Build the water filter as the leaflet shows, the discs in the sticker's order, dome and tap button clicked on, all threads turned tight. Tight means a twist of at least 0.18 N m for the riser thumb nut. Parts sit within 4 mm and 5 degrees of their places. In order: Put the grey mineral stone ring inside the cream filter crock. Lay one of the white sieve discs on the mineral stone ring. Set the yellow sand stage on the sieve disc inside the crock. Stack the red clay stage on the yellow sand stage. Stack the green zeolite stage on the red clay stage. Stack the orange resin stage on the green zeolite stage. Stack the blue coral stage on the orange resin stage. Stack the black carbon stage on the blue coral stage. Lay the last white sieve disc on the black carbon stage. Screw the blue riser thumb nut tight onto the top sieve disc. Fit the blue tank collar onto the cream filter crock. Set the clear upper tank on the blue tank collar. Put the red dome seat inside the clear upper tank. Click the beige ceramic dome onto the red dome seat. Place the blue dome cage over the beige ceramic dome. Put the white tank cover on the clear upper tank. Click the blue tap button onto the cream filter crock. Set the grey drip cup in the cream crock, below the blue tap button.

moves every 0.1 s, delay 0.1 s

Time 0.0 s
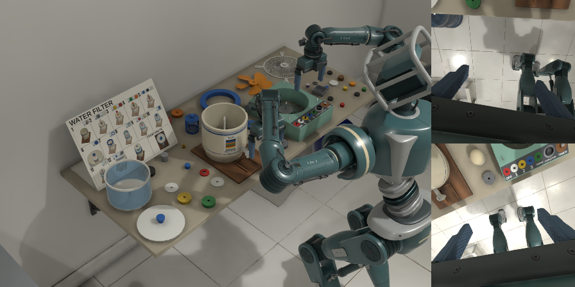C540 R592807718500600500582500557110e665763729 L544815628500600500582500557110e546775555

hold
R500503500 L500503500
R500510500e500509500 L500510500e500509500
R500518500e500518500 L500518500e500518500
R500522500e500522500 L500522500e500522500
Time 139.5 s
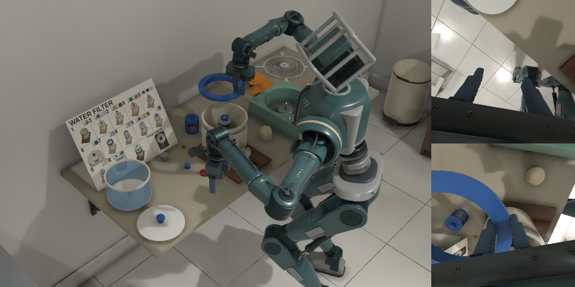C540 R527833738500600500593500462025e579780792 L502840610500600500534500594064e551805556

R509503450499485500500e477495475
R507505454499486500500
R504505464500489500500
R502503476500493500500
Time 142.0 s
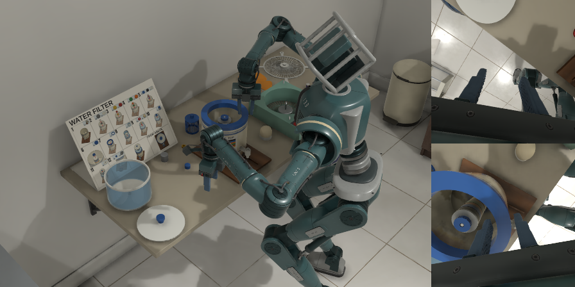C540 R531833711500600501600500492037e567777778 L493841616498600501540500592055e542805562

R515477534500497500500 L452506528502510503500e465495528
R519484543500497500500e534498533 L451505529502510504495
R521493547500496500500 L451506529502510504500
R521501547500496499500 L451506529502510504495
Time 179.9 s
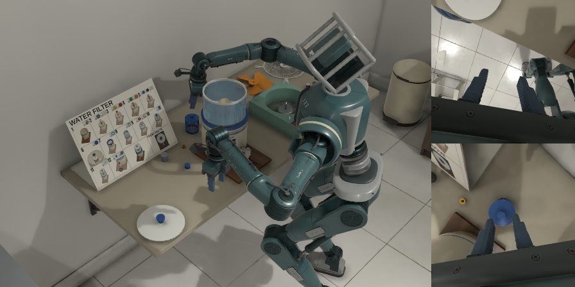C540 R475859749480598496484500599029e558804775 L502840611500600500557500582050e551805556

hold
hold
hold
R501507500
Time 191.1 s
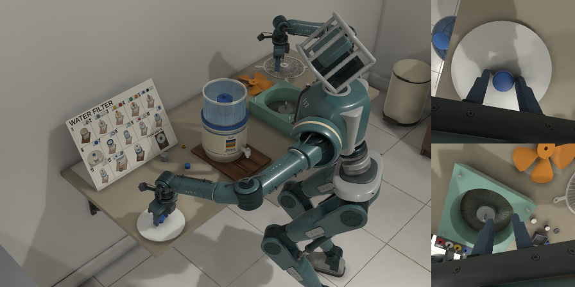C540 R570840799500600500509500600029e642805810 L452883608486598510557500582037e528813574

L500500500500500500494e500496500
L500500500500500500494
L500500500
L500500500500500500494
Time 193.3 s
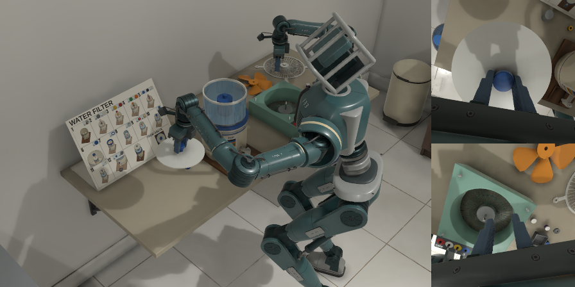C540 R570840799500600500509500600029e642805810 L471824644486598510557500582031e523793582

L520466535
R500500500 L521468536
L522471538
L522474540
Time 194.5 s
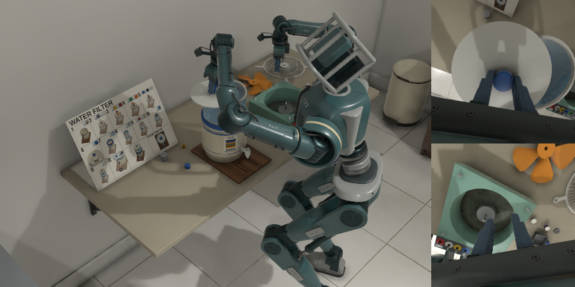C540 R570840799500600500509500600029e642805810 L501799698485598510557501582031e516772624

L505502510e501498508
hold
L500500500500500499500
hold
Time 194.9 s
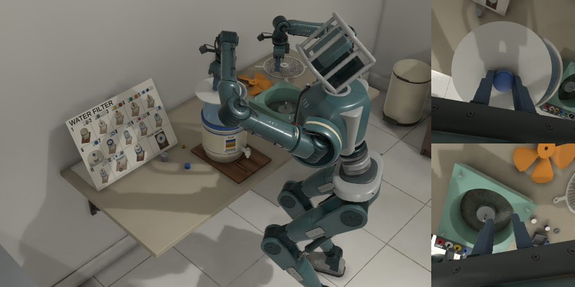C540 R570840799500600500509500600029e642805810 L503800702485598510557500582031e517772626

hold
L505502506
L509504514500500501500
L512506518
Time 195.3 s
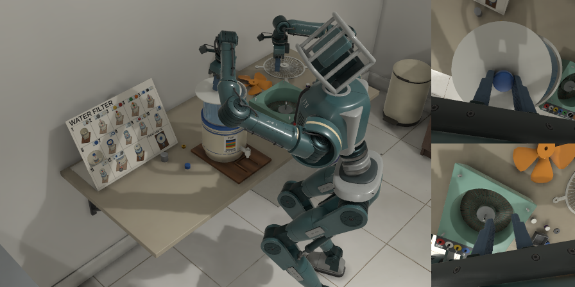C540 R570840799500600500509500600029e642805810 L505800704486599510557500582031e517771629

L513507518501500501500
L510507513
L506507508
L503508504
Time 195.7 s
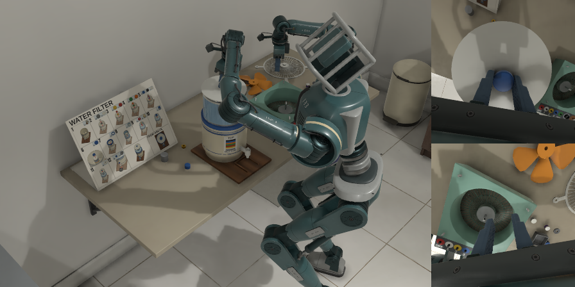C540 R570840799500600500509500600029e642805810 L509803711485598511557500582031e517772633

L501508502
L500505500
hold
L500501500
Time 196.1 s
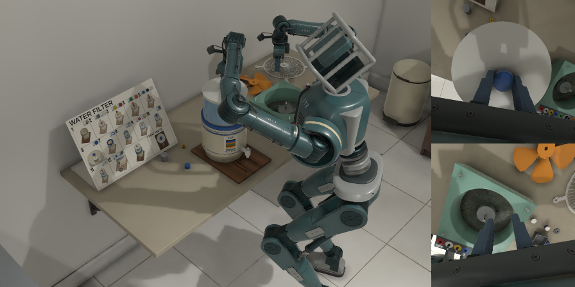C540 R570840799500600500509500600029e642805810 L510806711484598511557500582031e516773633

hold
L500501500500500500512
hold
L500501500
hold
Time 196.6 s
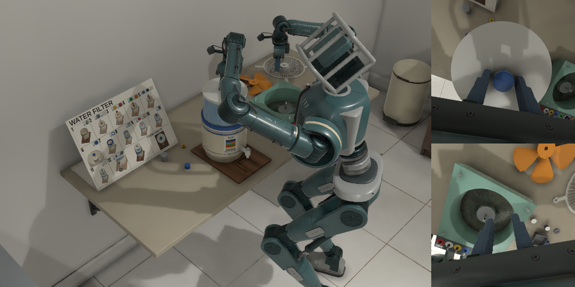C540 R570840799500600500509500600029e642805810 L510806711484598511557500582043e516773633

L500498500
L500489500
L499478500
L495472498500501500500e507486502
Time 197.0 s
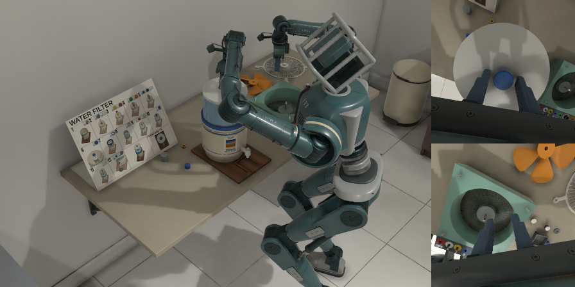C540 R570840799500600500509500600029e642805810 L510802711485598511557500582043e517771634

L487472494500502501494
L473479488500503501500
L460488482501503501494
L455503479501503501500
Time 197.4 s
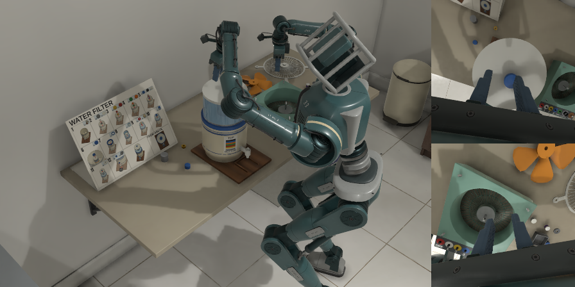C540 R570841799500600500509500600029e642805810 L499792707484598512560500580034e518769632

L457517478501504501500
L462530480500504501500
L468537482500503501500e491521481
L474543484501503501500e492521479
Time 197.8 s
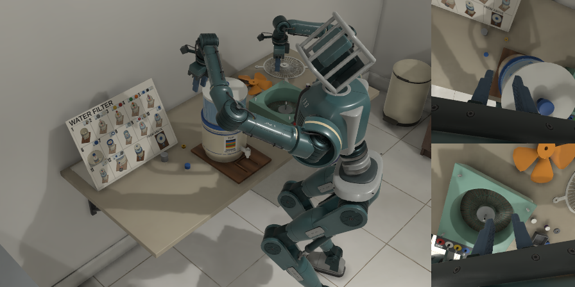C540 R570841799500600500509500600029e642805810 L482804698484598513564500577034e514777624

L479545486501503501500
L483548488501503501500
L486550489501504501500
L489551490501504501500
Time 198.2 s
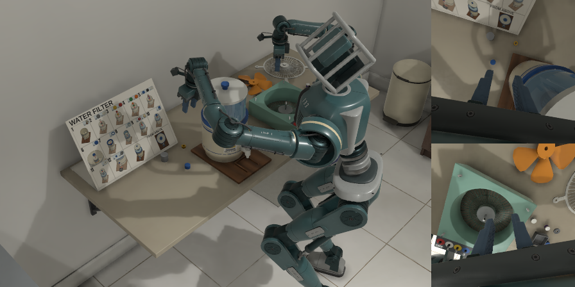C540 R570840799500600500509500600029e642805810 L474825692483597516568500573034e511789615

L492551492501503501500e498523485
L494552493500503500500e499521488
L496552493500503500500e499522490
L499553495501504501500
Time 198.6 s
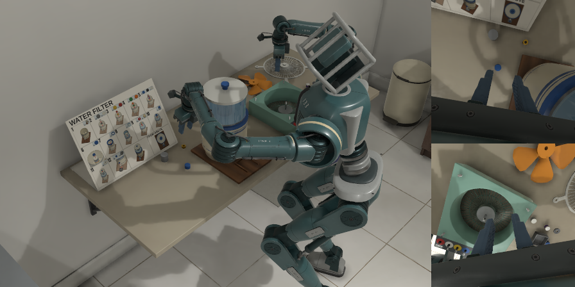C540 R570840799500600500509500600029e642805810 L471845689484597517571500570034e510796611

L501552496501504501500
L503550497501503501500
L504546497501503501500
L504536498
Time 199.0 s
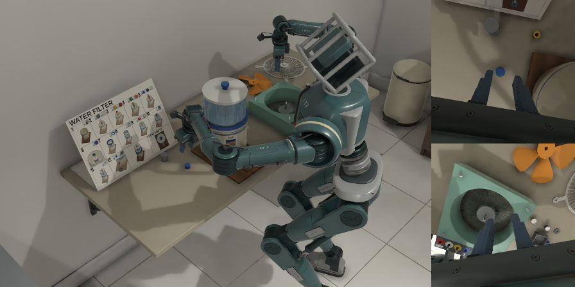C540 R570840799500600500509500600029e642805810 L472868687483597519575500566034e510807608

L503523500500501500500e500508501
L502511500500501500500e500500500
Le500501500
L500500500
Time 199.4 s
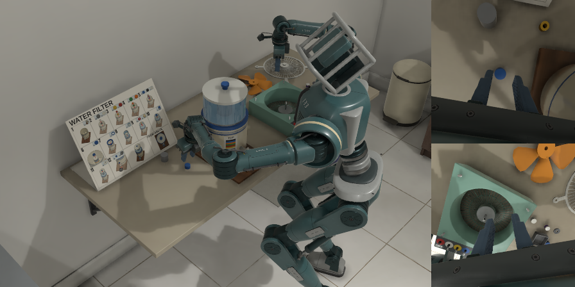C540 R570840799500600500509500600029e642805810 L473876687483597520576500565034e510812607

hold
hold
hold
L499508499
L499517499
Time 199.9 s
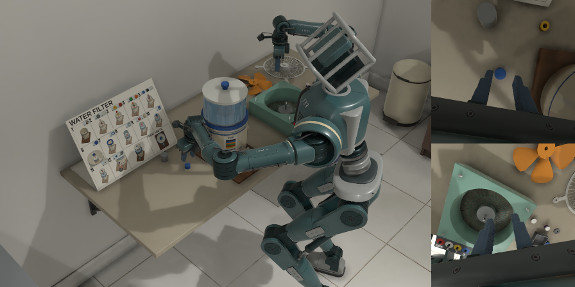C540 R570840799500600500509500600029e642805810 L473877687483597520576500565034e510813607

L499522499
L499520500
L499517500
L499513500
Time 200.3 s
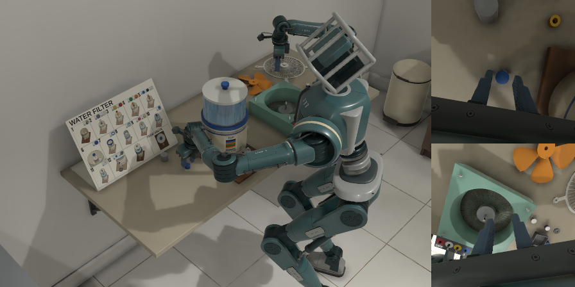C540 R570840799500600500509500600029e642805810 L472886687483597520576500564034e510817608

L500507499
hold
L500500500
L500500500500500500476
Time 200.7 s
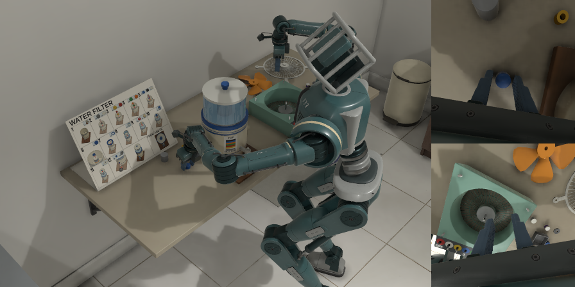C540 R570840799500600500509500600029e642805810 L472888686483597520576500564034e510818608

hold
hold
hold
hold
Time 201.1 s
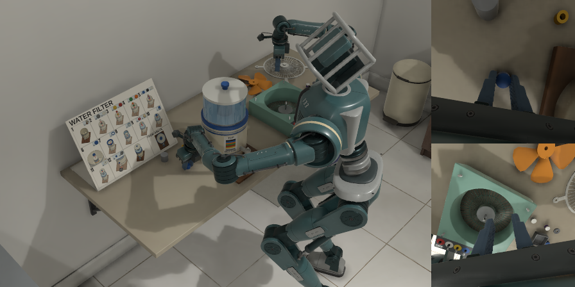C540 R570840799500600500509500600029e642805810 L472888686483597520576500564023e510818608

hold
L500489500500499500500e500492497
L501477498500498500500e500485494
L507468490500495500500
L515464483500491500500
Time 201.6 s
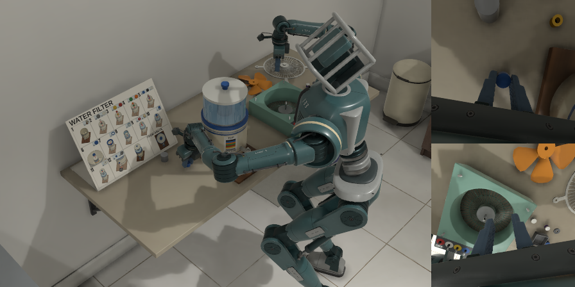C540 R570841799500600500509500600029e642805810 L472883686483597519575500566023e510815607

L523464479500490500500
L530468478500490499500
L536472480500489499500
L540475484499489499500e509486481
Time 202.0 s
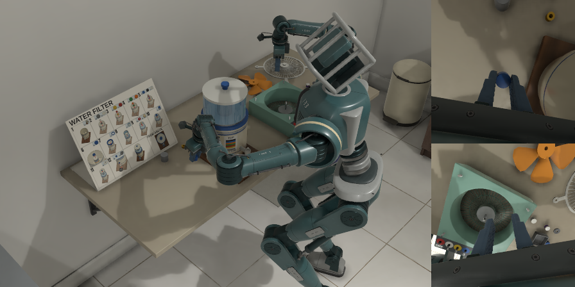C540 R570840799500600500509500600029e642805810 L484867677479596517564500577023e515807593

L544479490499489499500e506486489
L547483496500489499500
L549489503500489499500
L549492508500489499500
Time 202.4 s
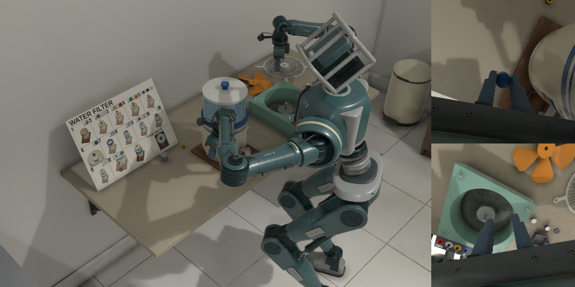C540 R570841799500600500509500600029e642805810 L503858673477596513550500587023e516802591

L547496515499489499500
L545500519499489499500
L541504523500490499500
L535506524500491499500e488496547
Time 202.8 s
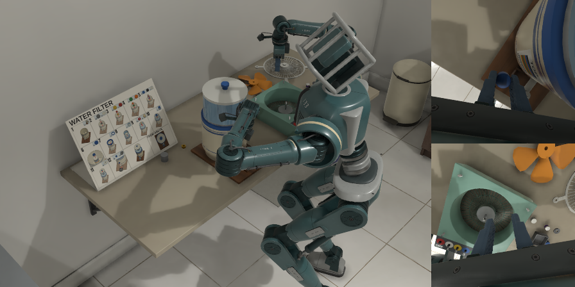C540 R570840799500600500509500600029e642805810 L521856679476597509537501593023e512801602

L525506520500493499500
L516505514500495500500
L508503507501497500500
L502501503
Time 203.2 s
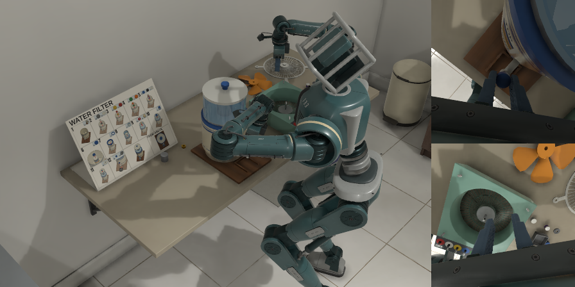C540 R570840799500600500509500600029e642805810 L533859688475597506527501596023e508800619

hold
hold
L499505500
L498510500
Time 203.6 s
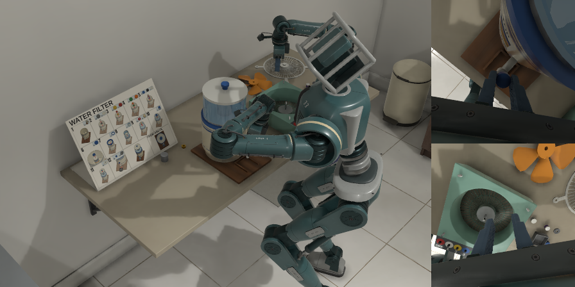C540 R570840799500600500509500600029e642805810 L533860688475597507526500597023e508801620

L498511501
L500510500
L500510500
L500514500
